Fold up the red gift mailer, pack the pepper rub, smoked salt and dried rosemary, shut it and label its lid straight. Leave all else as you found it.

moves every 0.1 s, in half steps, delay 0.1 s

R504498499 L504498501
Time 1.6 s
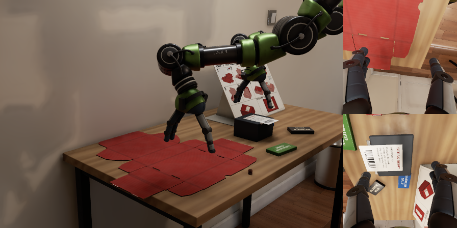C517 R582596622501600500424500565126t500425646i512574647m488574647e649516614 L511596504500600500576500435126t500575645i512426647m488426647e582523515

hold
hold
L503496499
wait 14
R506498508499506502500t500501500i500499500m500499500 L504498506503496503500t500499500i500501500m500501500
R522500546497534508500t500509500i500491500m500491500 L510508531514478522500t500491500i500509500m500509500
R540500590495568515500t500512500i500488500m500488500 L515518558528456542500t500488500i500512500m500512500
R559498622493592521500t500511500i500489500m500489500 L525522581538438556500t500489500i500511500m500511500
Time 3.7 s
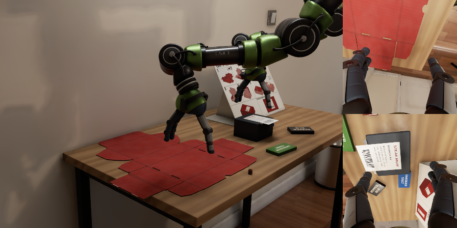C517 R583597625499600499431499572120t500431646i512568647m488568647e651518615 L511597507494600504579507440121t500570646i512432647m488432647e584524515

R570492633492602523500t500510499i500490499m500490499 L533518592543430558500t500489500i500511500m500511500
R579482630493596525500t500511500i500489500m500489500 L549506602547430540500t500489500i500511500m500511500
R588470624496588524500t500511500i500489500m500489500 L563494611551434518500t500489500i500511500m500511500
R596458614498576525500t500512500i500488500m500488500 L573482617553440500500t500489500i500511500m500511500
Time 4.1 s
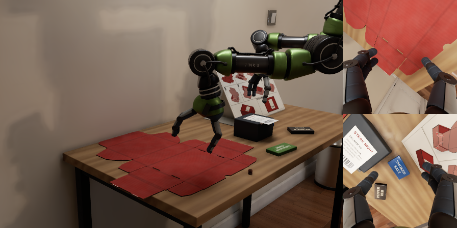C517 R594595647485599500480497598092t500445646i512554647m488554647e670530621 L516600522462591518589541479092t500555646i512446647m488446647e605536515

R603446606498568525500t500511497i500489496m500489496 L583476618553444489500t500489497i500511496m500511496
R608440602500562523500t500511492i500489491m500489491 L589470620553448483500t500489493i500511492m500511492
R611436600500560523500t500513485i500487485m500487485 L594466620553448481500t500488486i500513485m500513485
R614436599500560523500t500512487i500489488m500489488 L593464622555448481500t500488486i500512487m500512487
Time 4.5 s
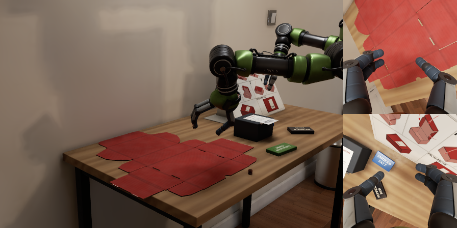C517 R610586665473596507520499598062t500459641i512538641m488538641e689537620 L529596542459586530591536520063t500541641i512461641m488461641e620540516

R614434597500560523500t500511492i500489493m500489493 L590462623553450481500t500489491i500511492m500511492
R612434597500560523500t500510496i500490497m500490497 L587460626541458480500t500489496i500510497m500510497
R605438592501558522500t500504498i500497499m500497499 L583458627526466480500t500498498i500501499m500501499
R575458564501542515500t500510495i500493497m500493497 L578456629514474479500t500490495i500507497m500507497
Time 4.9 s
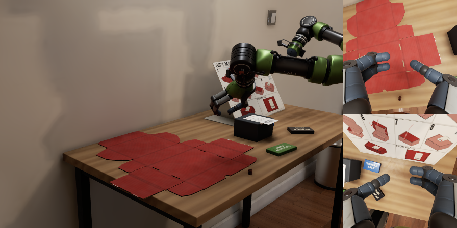C517 R628576682464592518552504585035t500473630i512525631m488525631e701540615 L543590563458581541584518552036t500527630i512475631m488475631e636542516

R541476535t500502499i500498499m500498499 L573454631505480479500t500497499i500502500m500502500
Rt500508497i500493498m500493498 L570452633503482480500t500490496i500508498m500508498
Rt500499502i500500501m500500501 L567450634503482480500t500500502i500501501m500501501
Rt500503500i500497500m500497500 L567450634503482480500t500496499i500503499m500503499
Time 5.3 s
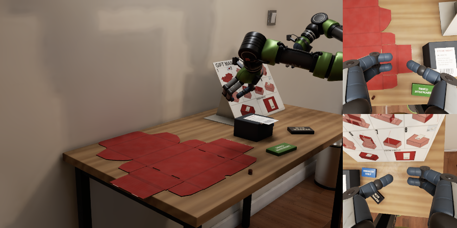C517 R635571688462590523563507577023t500480627i512520629m488520629e705541614 L555583584463585538578507563023t500520626i512479629m488479629e640542515

Rt500497503i500502502m500502502 L568450632503482480500t500504503i500498502m500498502
L570450633501482479500t500503502
Ri500502501m500502501 L566452627501484479500
L548464591i500499500m500499500
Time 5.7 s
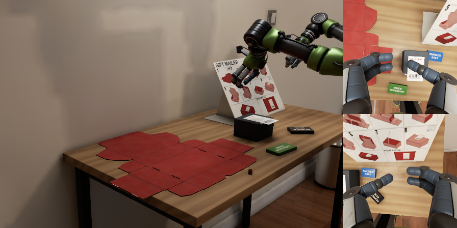C517 R635571688463590523563506577026t500478629i512521631m488521631e705541614 L566575606469589534571498571027t500522629i512478631m488478631e636542518

L527480550503494492500
hold
hold
hold
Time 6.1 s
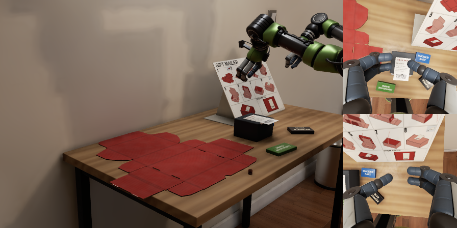C517 R635571689463590523563507577027t500477630i512522631m488522631e705541614 L571572615472590533568494573028t500523629i512478631m488478631e633542523

hold
hold
hold
B500504500
B500510499
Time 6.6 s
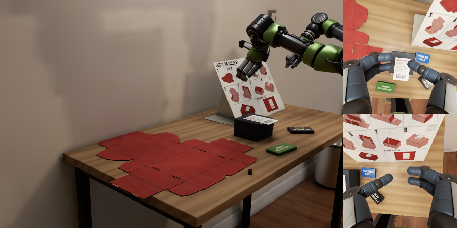C517 R635571689463590523563507577028t500477630i512522631m488522631e705541614 L571572615472590534568494573028t500523629i512478631m488478631e633542522

B501518499
B501525498
B501533498
B501540497
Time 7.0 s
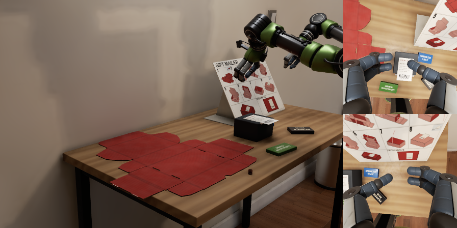C517 R631572684462590523564507577028t500477630i512522631m488522631e700541609 L567571611472590534568494573028t500523629i512478631m488478631e628542518

R499498496 B501545497
B502550497
B502556496
B502560496
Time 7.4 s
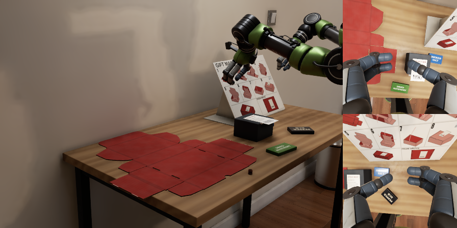C517 R619571670463590524564507576028t500477630i512522631m488522631e688541594 L554571597472590534569494573028t500523629i512478631m488478631e615542504

B502564496
B502567496
B502569495
B502570495
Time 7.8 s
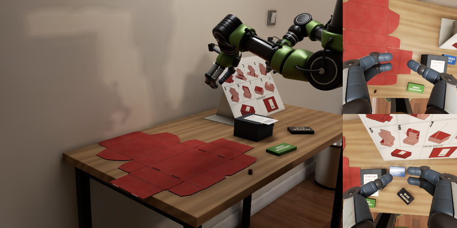C517 R602572651463590524565507576028t500477630i512522631m488522631e670541574 L536571579473590534569494572028t500523629i512478631m488478631e596542485

B502571495
B502571495
B502570495
B502568495
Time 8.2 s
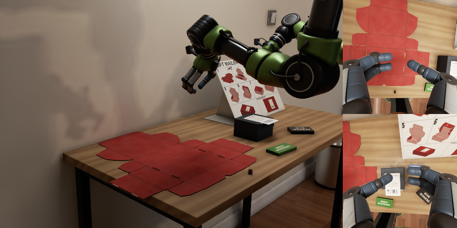C517 R583571630463590525566507575028t500477630i512522631m488522631e650541552 L516571559473590535571494571028t500523629i512478631m488478631e574542464

B502565496
B502562496
B502558496
B502553496
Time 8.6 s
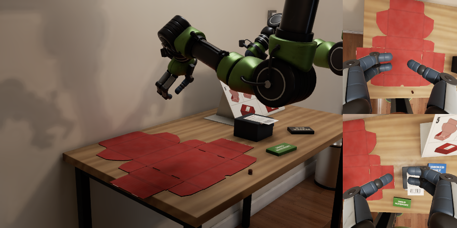C517 R564571610464590525567506574028t500477630i512522631m488522631e630541532 L496572540474590535571494570028t500523629i512478631m488478631e554542444

B502548497
B502542497
B501536498
B501529498
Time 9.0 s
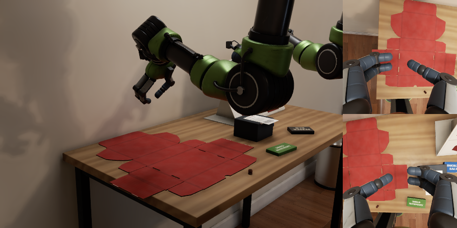C517 R550571596464590526568506573028t500477630i512522631m488522631e616541517 L482572526474590536572494569028t500523629i512478631m488478631e538542430

B500522499
B500514499
B500507499
hold
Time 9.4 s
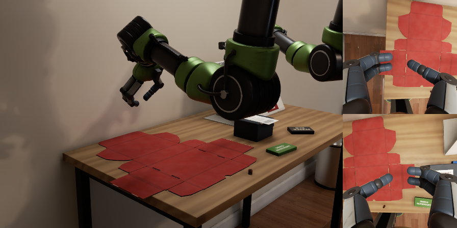C517 R544571589464590526568506573028t500477630i512522631m488522631e609541510 L475572520474590536573493569028t500523629i512478631m488478631e531542424

hold
hold
hold
hold
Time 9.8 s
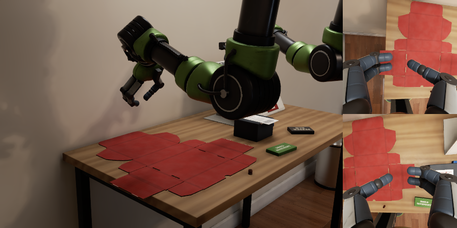C517 R544572589464590526569507573028t500477630i512522631m488522631e609541509 L475571520474590535573494568028t500523629i512478631m488478631e531542423

hold
R501504498e499506502 L501504498e499506502
R501518498e499520502 L501518498e499520502
R503538499e499536502 L503538499e499536502
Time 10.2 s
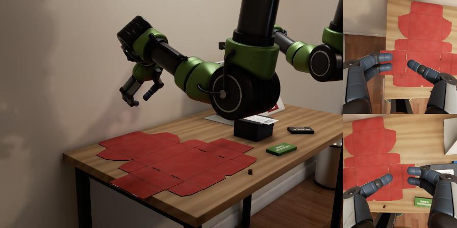C517 R544572589464590526568506573028t500477630i512522631m488522631e609541509 L475572520474590536573494569028t500523629i512478631m488478631e531542423

R501554498e500548500 L501554498e500548500
R501564498e500554500 L501564498e500554500
R501562498e500556500 L501562498e500556500
R501558498e500556500 L501558498e500556500
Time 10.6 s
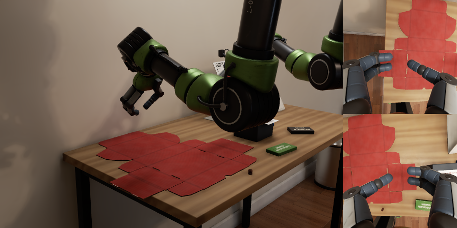C517 R544580589464590526569507573028t500477630i512522631m488522631e609548509 L475580520474590535573494568028t500523629i512478631m488478631e531549423

R501552498e499554502 L501552498e499554502
R501548498e499554502 L501548498e499554502
R501534498e499550504 L501536498e497550503
R501518498
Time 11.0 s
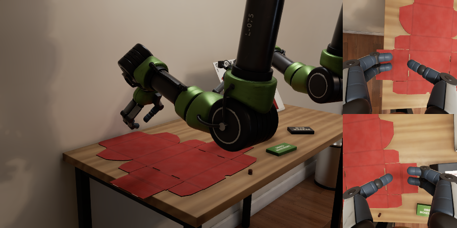C517 R544589589464590526569507573028t500477630i512522631m488522631e609557509 L475589520474590535573494568028t500523629i512478631m488478631e531558423

hold
hold
hold
R475536510485498488500 L482538515488500485500
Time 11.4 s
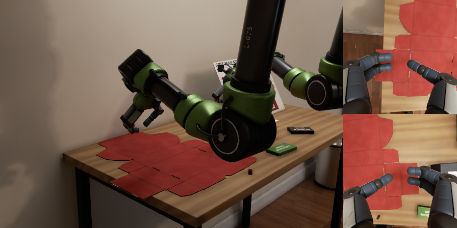C517 R544591589464590526568507573028t500477630i512522631m488522631e609561509 L475592520474590536573494568028t500523629i512478631m488478631e531562423

R449574524470498477500 L463574534477500469500
R428600536459498466500 L445602548468500457500
R423608539458498464500 L440608551465500454500
R432602531463496468500 L449604542469500462500
